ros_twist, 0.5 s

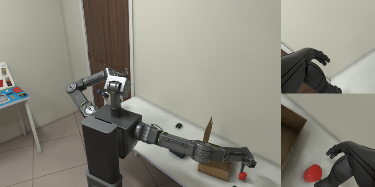R 345 -737 99, 0 0 -100, 93 -36 0, 67, tips 12 -1 105, 20 79 106, 6 79 106, -9 34 55, -18 33 50. L 503 230 383, 33 -7 -94, -93 16 -34, 64, tips 12 -1 105, 20 -78 105, 5 -78 106, -8 -33 55, -18 -33 49. Base. Camera -840 -680 1156, 77 44 -47, 50 -87 0

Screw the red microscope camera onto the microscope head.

right_twist: {linear: {x: 0.000, y: 0.000, z: -0.011}, angular: {x: 0.01, y: 0.00, z: -0.01}}
right_gripper: {position: 0.067}
right_thumb: {thumb_x: 0.000, thumb_y: 0.000, thumb_z: 0.000}
right_index: {index_x: 0.000, index_y: 0.000, index_z: 0.000}
right_middle: {middle_x: 0.000, middle_y: 0.000, middle_z: 0.000}
right_ring: {ring_x: 0.000, ring_y: 0.000, ring_z: 0.000}
right_little: {little_x: 0.000, little_y: 0.000, little_z: 0.000}
left_twist: {linear: {x: 0.000, y: 0.000, z: 0.000}, angular: {x: 0.00, y: 0.00, z: 0.00}}
left_gripper: {position: 0.064}
left_thumb: {thumb_x: 0.000, thumb_y: 0.000, thumb_z: 0.000}
left_index: {index_x: 0.000, index_y: 0.000, index_z: 0.000}
left_middle: {middle_x: 0.000, middle_y: 0.000, middle_z: 0.000}
left_ring: {ring_x: 0.000, ring_y: 0.000, ring_z: 0.000}
left_little: {little_x: 0.000, little_y: 0.000, little_z: 0.000}
cmd_vel: {linear: {x: 0.000, y: 0.000}, angular: {z: 0.000}}
